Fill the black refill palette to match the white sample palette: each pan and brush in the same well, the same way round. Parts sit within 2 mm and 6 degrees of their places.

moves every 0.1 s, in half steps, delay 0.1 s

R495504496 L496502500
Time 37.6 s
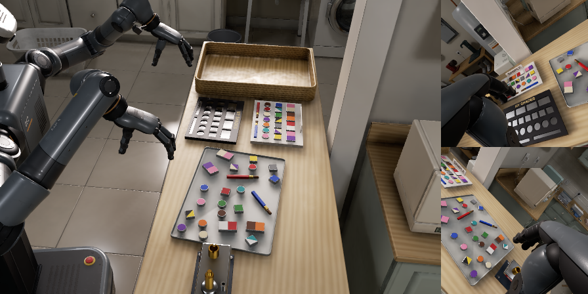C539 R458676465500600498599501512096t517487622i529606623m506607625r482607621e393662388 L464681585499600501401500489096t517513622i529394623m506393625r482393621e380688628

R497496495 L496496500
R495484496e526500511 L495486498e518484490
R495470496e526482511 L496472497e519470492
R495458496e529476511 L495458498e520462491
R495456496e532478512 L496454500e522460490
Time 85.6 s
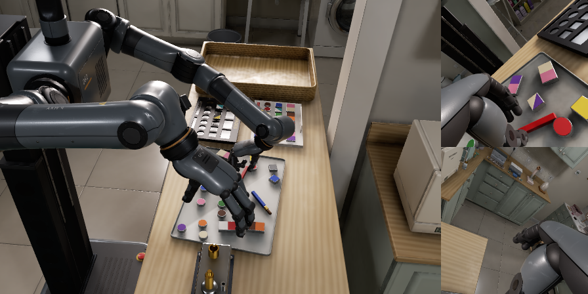C539 R504645389500600500592500460096t517487622i529606623m506607625r482607621e394611399 L526744525500600500597500476022t517474623i525436624m506436625r487460567e479671562

L497500499t499500500i500501500m500499500
Lt500499500m500500499
Lt500495499i500502499m500502499r500500498
Lt501493498i500503499m500503499r500500497
L500514500t500500501i500498500m500498501r500501500e500498488
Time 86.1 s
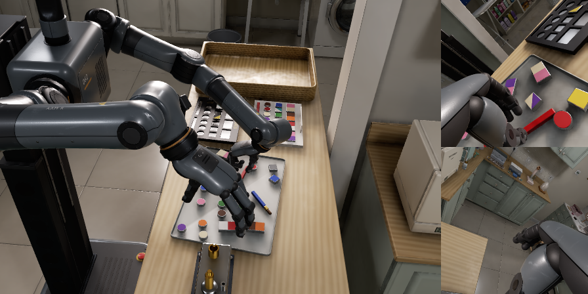C539 R504645389500600500592500460096t517487622i529606623m506607625r482607621e394611399 L525745525501600500593499464018t517471623i525436624m506437624r487459566e479671562

L500532500500502500500t500503501i500498501m500499501r500500502e498500476
L500538500t500503501r500500502e496504468
L502532499t500496499i500502500m500503500r500500499
L502520499t500497500i500503500r500500501
L500512500t500496500i500505500m500504500r500500501
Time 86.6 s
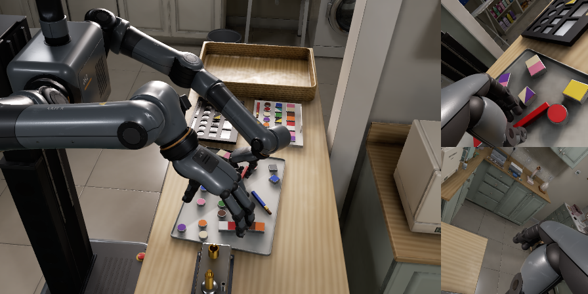C539 R504645389500600500592500460096t517487622i529606623m506607625r482607621e394611399 L525752525501600500593499463017t517470623i525436625m506437624r487460566e478672556

Li500504500m500504500r500500501
Lt500497500i500505500m500504500
Lt500496500i500505500m500505500
Lt500501500i500502500m500501500
Lt500496499i500502499m500501499r500500499
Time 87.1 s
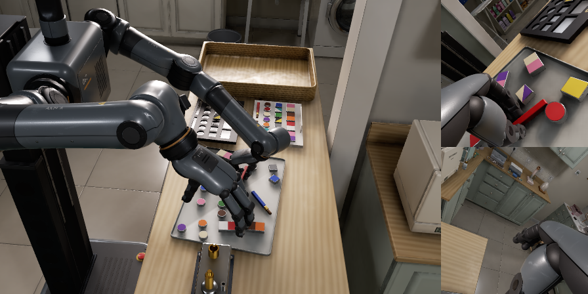C539 R504645389500600500592500460096t517487622i529606623m506607625r482607621e394611399 L525753525501600500593499463008t517467624i525441625m506442625r487460567e477673554

Lt500493497i500503498m500502498r500500497
Lt500493498i500502499
L500490500t501493498i500504499m500503499r500500497
L498474501t501494499r500500497
L496456514r500500497
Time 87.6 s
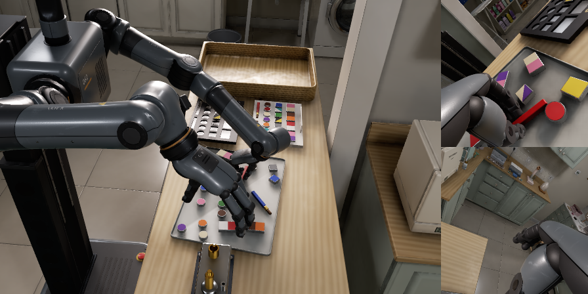C539 R504645389500600500592500460096t517487622i529606623m506607625r482607621e394611399 L525752525501600500593499463007t517466623i525441625m506442624r487460564e478672555

L490440533499498503500r500500497e519472585
L478444564498496505500e516458612
L464462597498496505500r500499498e507450629
L454484616498496508500e489460629
L452494620496494509500e476478618
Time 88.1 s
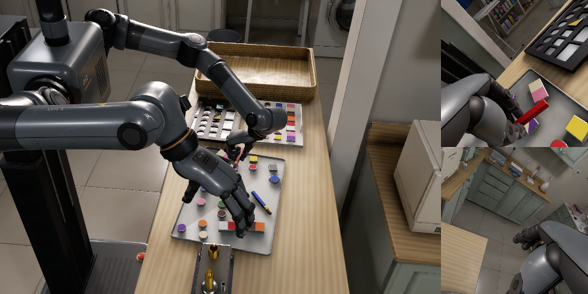C539 R504645389500600500592500460096t517487622i529606623m506607625r482607621e394611399 L521740538499600500594501465007t517466623i524442625m506442624r487459560e482664581

L452500620497494511500r500499499e464484609
L453500619499494510500e456480599
L453502619499494510500
L454500621498494508500
L454500621499494507500
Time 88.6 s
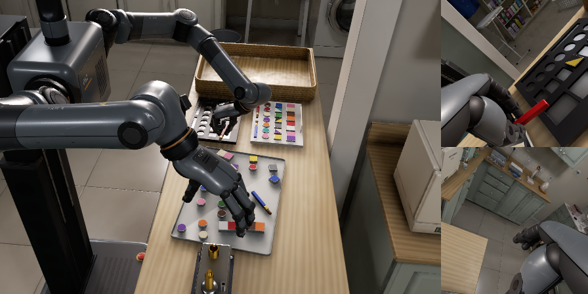C539 R504645389500600500592500460096t517487622i529606623m506607625r482607621e394611399 L507739571492600496595507470007t517466623i524442625m506442624r487458558e471658611

L453500619499496507500
L453500619499496510500e449474553
L454500616499494510500e450472546
L454502616499494507500e448478542
L454504616499496507500e451480536
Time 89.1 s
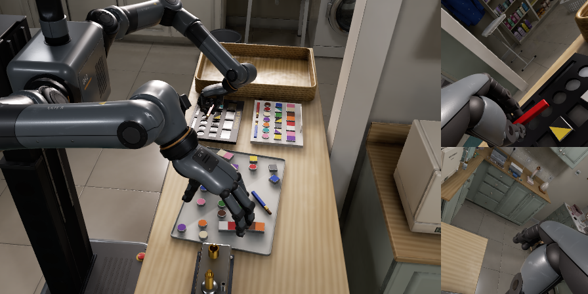C539 R504645390500600500592500460096t517487622i529606623m506607625r482607621e394611399 L494739603485599494596513474007t517466623i524442625m506442624r487458558e456651628

Re500498500 L461514604499496507500
L467526582501496506500
L480534552
L493532520
L499520503500500500500
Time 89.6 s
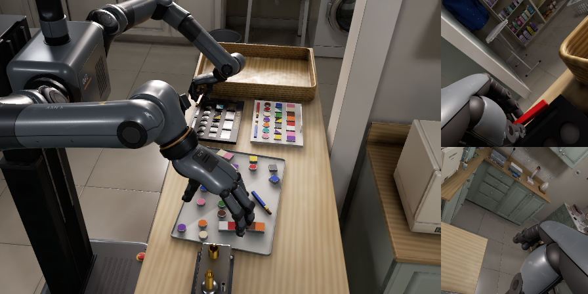C539 R504645390500600500592500460096t517487622i529606623m506607625r482607621e394611399 L484744628480598492596518478007t517466623i524442625m506442624r487458558e448649634

L499508498
hold
hold
L499506498504502498500
L499512498505502497500
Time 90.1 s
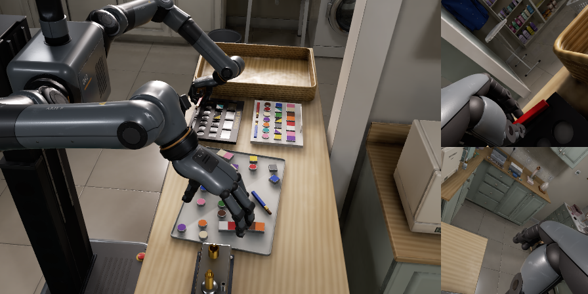C539 R504645389500600500592500460096t517487622i529606623m506607625r482607621e394611399 L484747628480598492596518478007t517466623i524442625m506442624r487458558e449651633

L498512496
L501508497
L504504500
L506502503
L503502505500500496500
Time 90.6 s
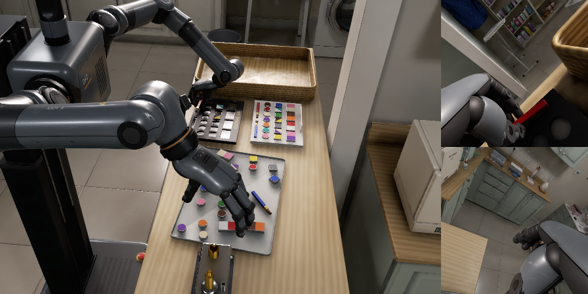C539 R504645389500600500592500460096t517487622i529606623m506607625r482607621e394611399 L484750628481598495596517477007t517466623i524442625m506442624r487458558e449652633

L500502504499500489500
L496502505499498485500
L495502503499498482500t501495499i500503499m500502499
L495504503498498480500t500498500i500501500m500501500
L495504503498498483500t500501500i500499500m500499500
